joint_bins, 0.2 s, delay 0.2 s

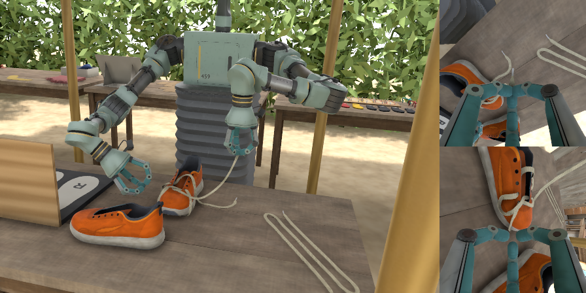R joints 51 19 -35 53 124 -112 7, 568 -99 68, -18 73 -66, 74 54 40, 14, tips 0 -15 133, 13 7 133, -12 7 132. L joints 73 36 -70 110 127 -131 23, 465 163 171, 0 0 -100, 9 100 0, 0, tips 0 6 134, 6 -4 134, -6 -4 134. Torso joints 397. Base. Camera 1478 313 535, -93 -19 -32, -22 97 5

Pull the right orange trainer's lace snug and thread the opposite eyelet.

126 127 128 129 125 131 127 24 128 128 128 128 128 128 128 128 128 128 128 128 128 128 128 128 0 128 128 128 128 128 128 128 128 128 128 128 128 128
